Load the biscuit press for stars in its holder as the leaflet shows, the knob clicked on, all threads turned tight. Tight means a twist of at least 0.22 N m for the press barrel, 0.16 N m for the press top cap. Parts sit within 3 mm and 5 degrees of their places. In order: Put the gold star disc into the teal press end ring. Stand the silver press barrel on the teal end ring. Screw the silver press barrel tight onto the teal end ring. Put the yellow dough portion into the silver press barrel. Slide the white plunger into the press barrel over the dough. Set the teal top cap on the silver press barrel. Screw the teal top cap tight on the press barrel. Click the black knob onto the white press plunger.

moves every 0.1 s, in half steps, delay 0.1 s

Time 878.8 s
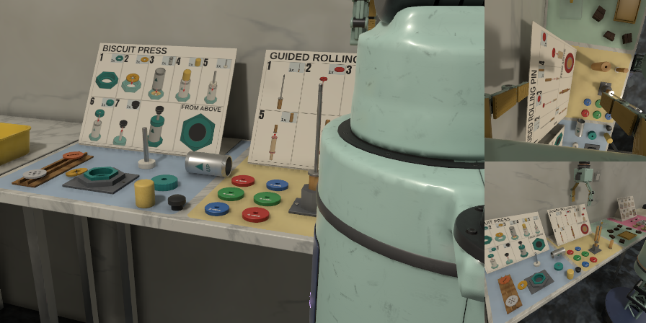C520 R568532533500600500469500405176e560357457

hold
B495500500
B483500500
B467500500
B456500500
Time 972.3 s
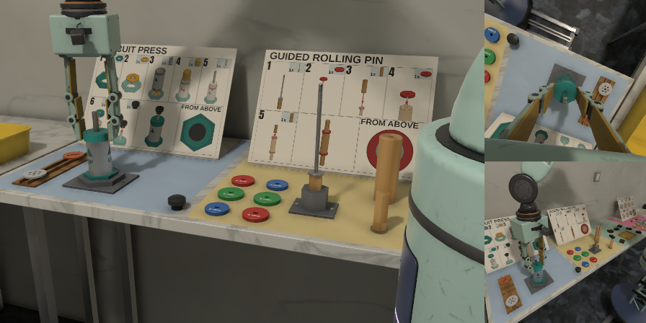C520 R421577511500600500401500513058e477404456

R498500501500578500500
R498500501500578500500
R498500501500578500500
R498500501500580500500
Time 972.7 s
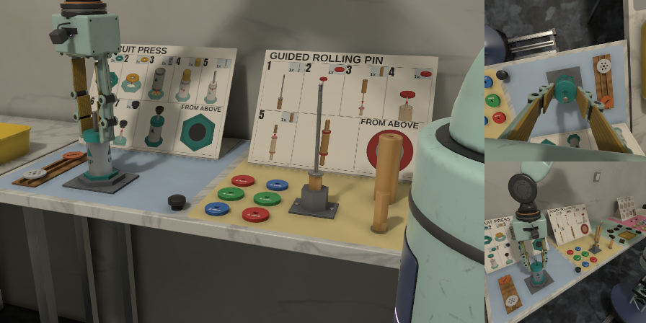C520 R421577511500600500424500565058e477404456

R498500501500580500500
R498500501500580500500
R501500502501580502500
R498500501501582502500
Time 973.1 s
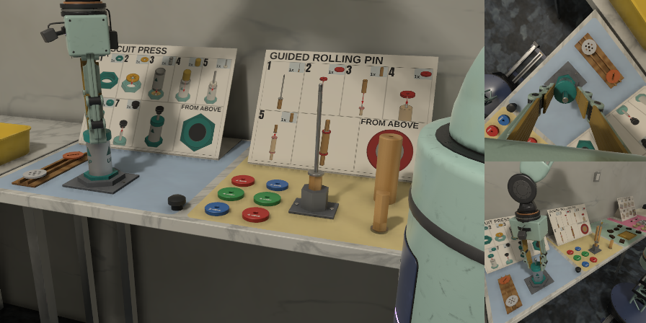C520 R421577511500600500470500596059e477404456

R501500502500582500500
R501500502499580498500
R501500502500566500500
R500500500500552500500
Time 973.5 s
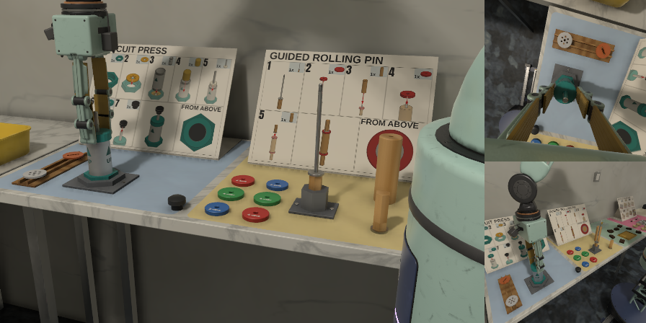C520 R421577511500600500527500596059e477404456

R500500500500528500500
R500500500500510500500
hold
R500500500500504500500
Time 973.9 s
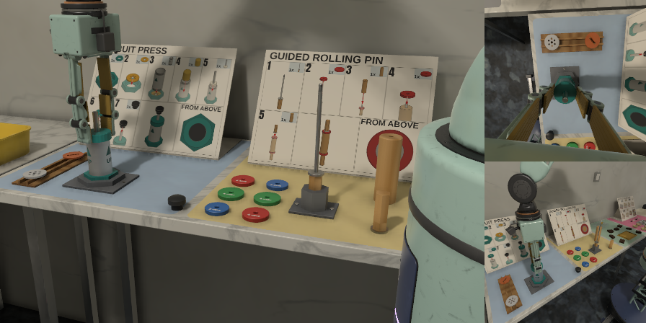C520 R421577511500600500548500588058e478404456

R500500500500504500514
hold
hold
hold
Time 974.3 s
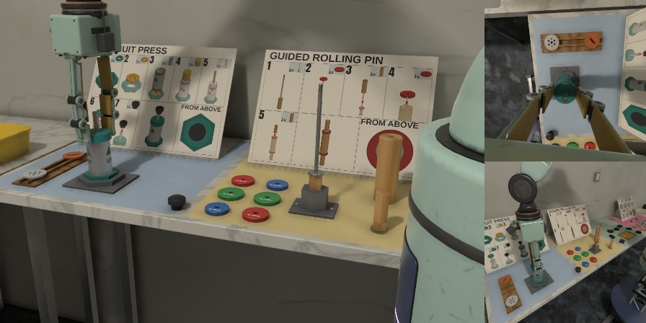C520 R421577511500600500548500588067e478404456

R500496500
R500472500
R504442498499500498484
R518422486498498496500
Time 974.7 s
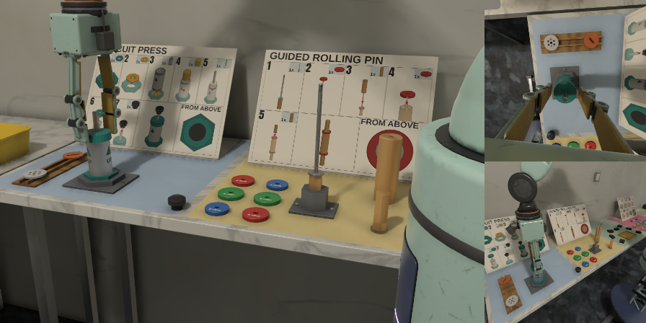C520 R421575511500600500549500587072e478403456

R536430472497496493500
R559474454495492489500
R574522444495492487500
R584554436494492485500
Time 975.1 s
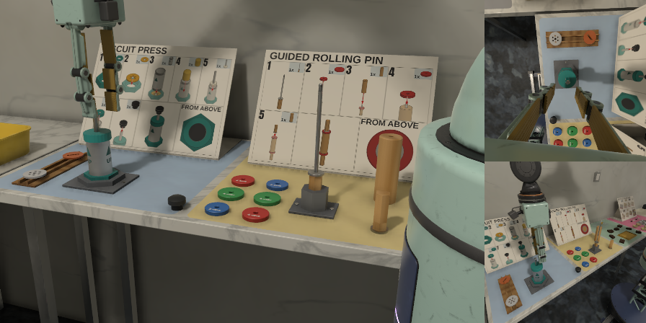C520 R428562506503600499547499588056e484392450

R586554435494492485500
R584550436492490486500
R585552437492490486500
R584554436492492486500
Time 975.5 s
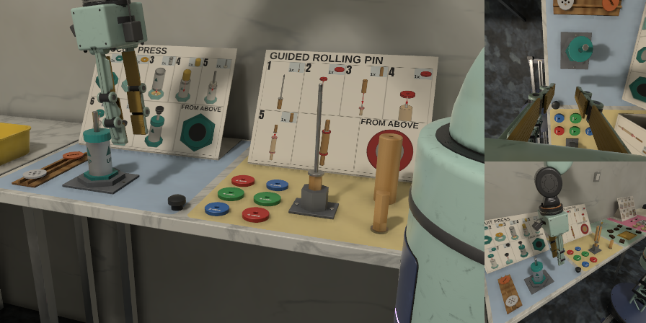C520 R445573493512599496541499591056e484391450

R582552436493492488500
R575554441493492488500
R566554449493492488500
R539548469495496489500
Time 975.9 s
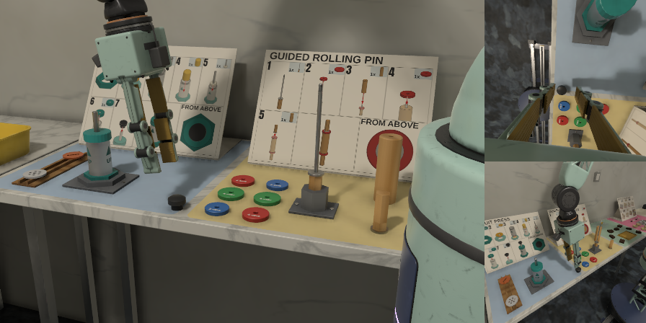C520 R462584480519598493535499594056e482394451

R517534489497498493500
R504520498
R500510500
hold
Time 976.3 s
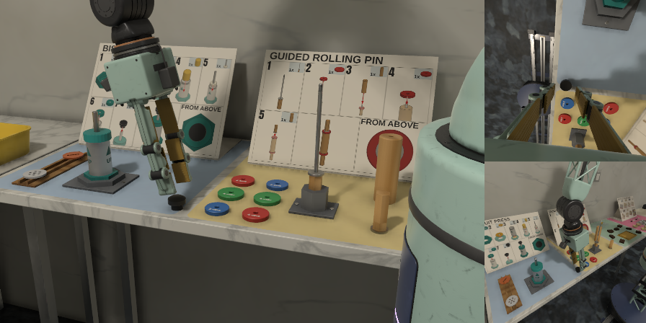C520 R468592476524597492533500594056e479400453

hold
hold
R502522499
R504544498
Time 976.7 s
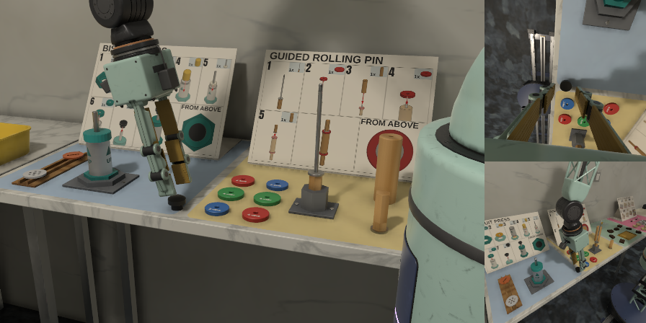C520 R468592476524597492533500594056e478400453

R504550500
R502534499
R500516500
hold
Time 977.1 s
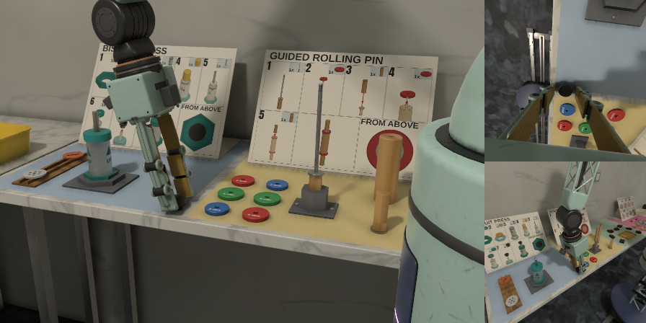C520 R468600476525596491533500594056e475407457

hold
R500498500501500502470
hold
hold
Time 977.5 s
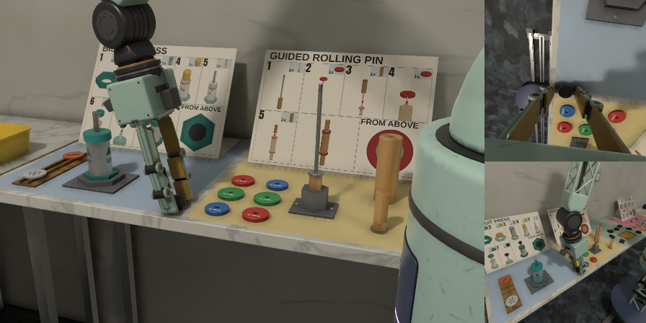C520 R468601476524597491533500594055e475407457

hold
hold
hold
hold
R500500500500500500490
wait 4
R498476501
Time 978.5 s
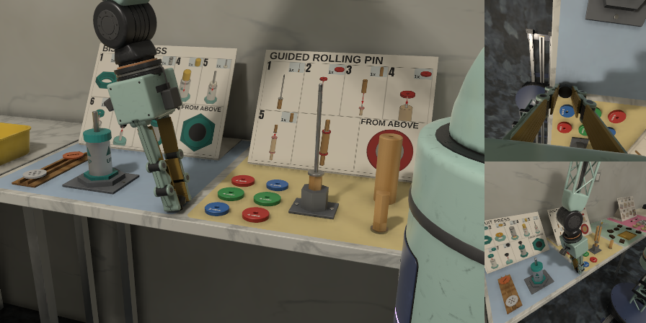C520 R468601476524597492533500594034e475407457

R493448505
R475426519500502500500
R455424533499504498500
R440428544
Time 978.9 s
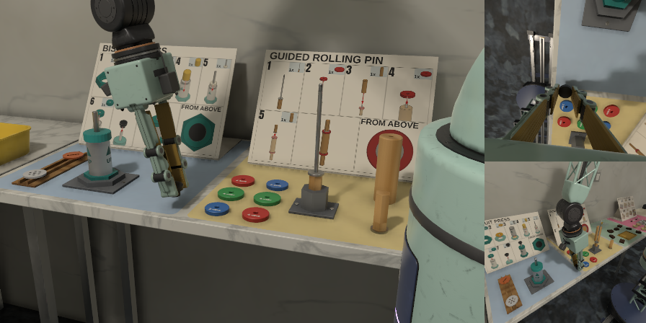C520 R466592477523597492533499594034e479400454

R433432549499504498500
R430438552
R430438552501504502500
R430438552
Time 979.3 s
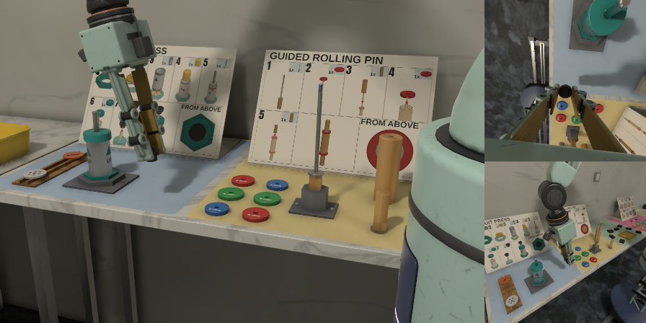C520 R453577487524597491536500593034e480396451

R431436554501504502500
R431438554
R431438554500504500500
R432438551
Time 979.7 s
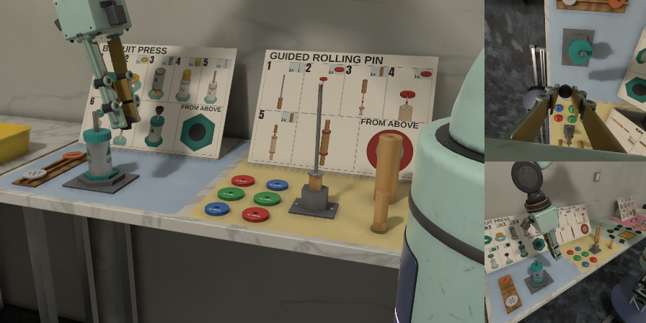C520 R439563498524597490538500592034e479397450

R432442551501502502500
R435460548501504502500
R444482542
R466510527503502501500
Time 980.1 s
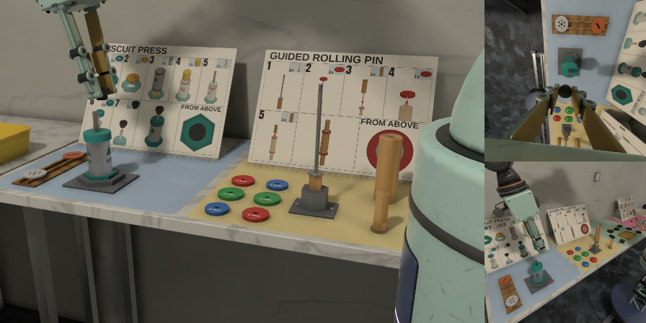C520 R425551508523597489540501591034e476401452

R487524512
R499520503
hold
hold
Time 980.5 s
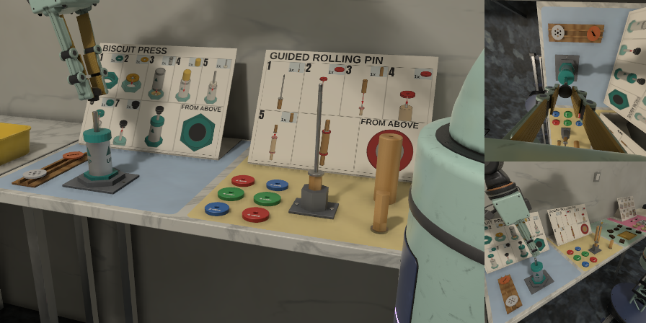C520 R420554511523597490541500591034e473406454

hold
R500520500
R500540500
R500552500
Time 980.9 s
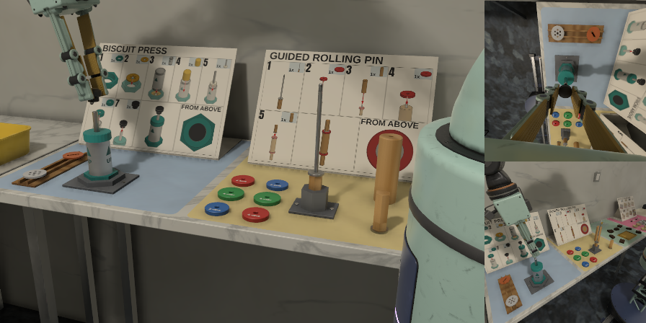C520 R421555511523597490541500591034e473406454

R500546500
R500526500
R500512500
hold
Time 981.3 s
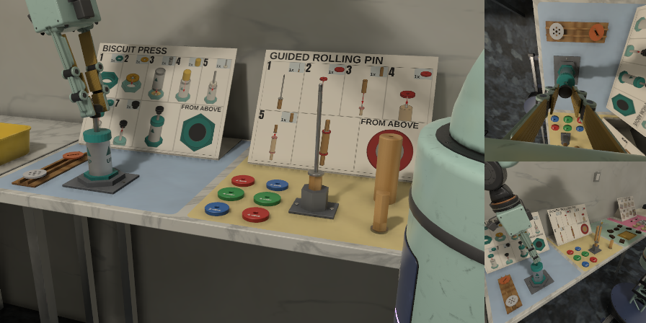C520 R421563511523597490541500591034e471411456

hold
R500488500
R500468500
R500454500
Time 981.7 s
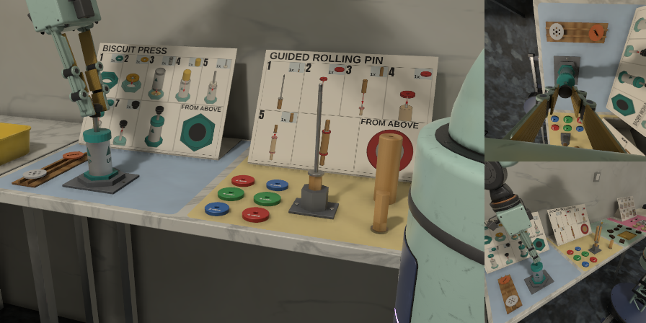C520 R421562511523597490541500591034e471411456

R500458500
R500474500
R500488500
hold
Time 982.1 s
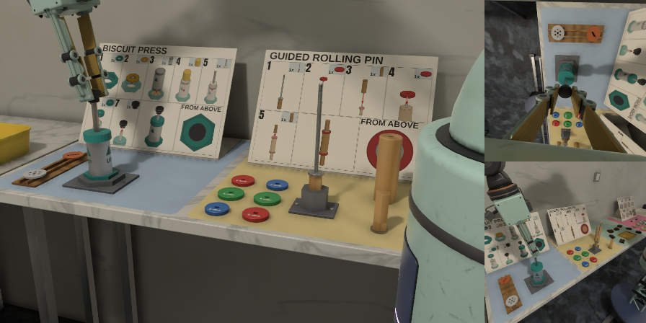C520 R421554511523597490541500591034e474406454

hold
hold
R500520500
R500538500
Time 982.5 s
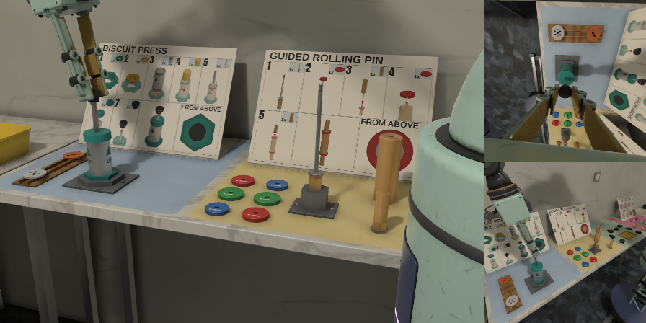C520 R421555511523597490541500591034e474406454

R501544502
R500530500
R500516500
hold
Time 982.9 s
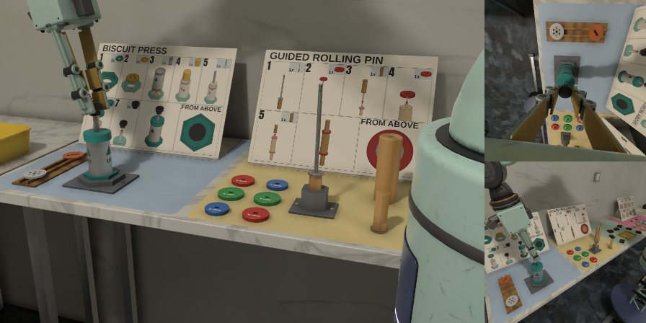C520 R421562511523597490541500591034e472410456

R500500500
hold
R500500500500500500526
hold
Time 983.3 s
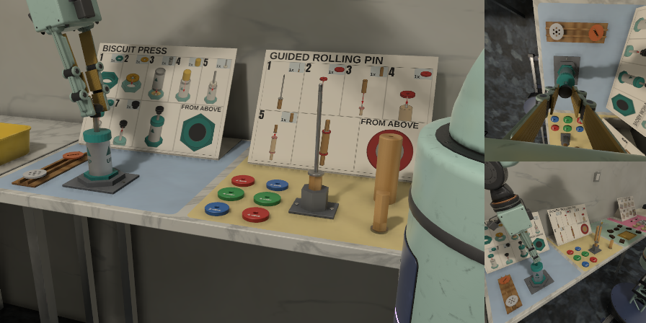C520 R421563511523597490541500591034e472410456

hold
hold
hold
hold
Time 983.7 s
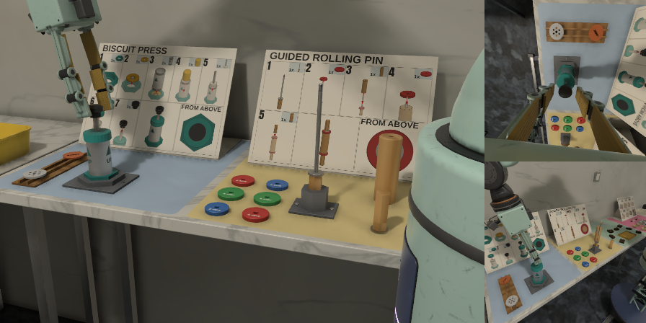C520 R421563511523597490541500591060e472410456

R500498500
R500478500
R500452500
R500428500
R500418500
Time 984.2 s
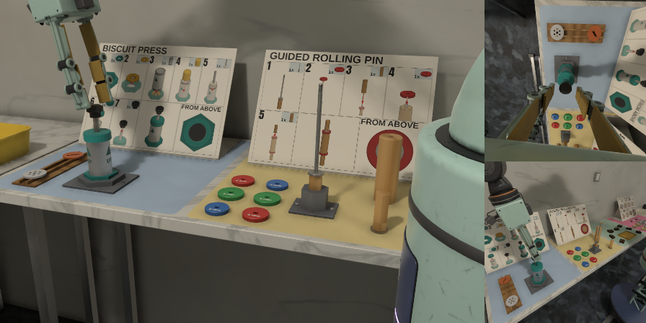C520 R421556511523597490541500591060e473408455

R500430500
R500452500
R500478500
R500492500
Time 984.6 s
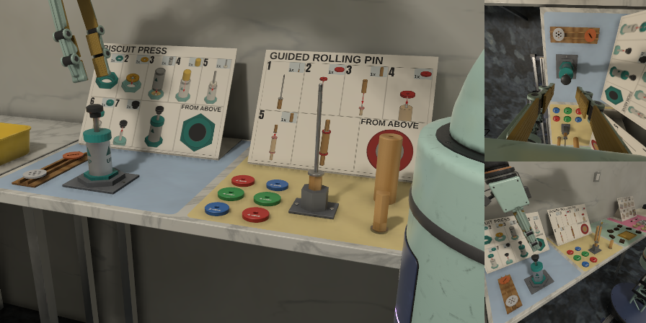C520 R421543511522597490541500591060e476400452

hold
hold
hold
hold
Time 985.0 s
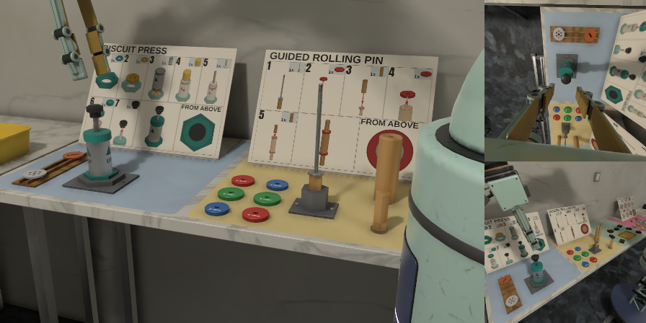C520 R421543511523597490541500591060e476400452

hold
hold
hold
hold
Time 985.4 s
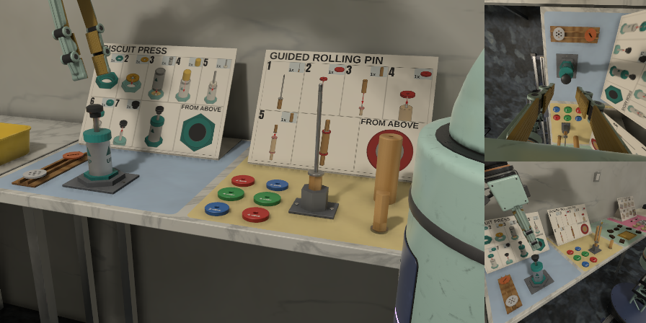C520 R421543511523597490541500591060e476400452

hold
hold
